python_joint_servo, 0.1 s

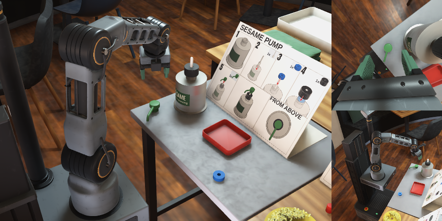R joints -31 3 111 13 54 138, 401 242 159, 11 27 -96, 92 -39 -1, 68. Torso joints 343. Base. Camera -174 -798 885, 41 69 -60, 86 -52 -1
arm.servo_j([-0.536, 0.044, 1.930, 0.221, 0.944, 2.403])
arm.gripper.move(0.068)
torso.move(0.343)
base.move(0.000, 0.000, 0.000)

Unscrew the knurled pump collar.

arm.servo_j([-0.534, 0.075, 1.770, 0.127, 1.119, 2.589])
